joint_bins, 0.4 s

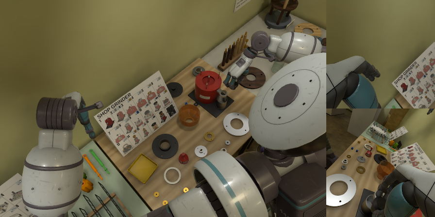R joints 76 69 -53 118 106 -71 -53, 549 -260 195, 0 -1 -100, -5 100 -1, 31, tips 22 32 153, 34 84 154, 9 83 154. L joints 32 83 33 124 86 -95 30, 516 479 510, 0 0 -100, -100 0 0, 119, tips 21 14 152, 30 -130 154, 6 -130 154. Torso joints 449. Base. Camera -4 361 1208, 51 -18 -85, -45 -89 -9

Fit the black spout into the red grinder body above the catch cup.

137 109 121 130 117 126 142 35 128 128 128 128 128 128 128 128 128 128 127 129 129 128 127 128 255 128 128 128 128 128 128 128 128 128 128 128 128 128
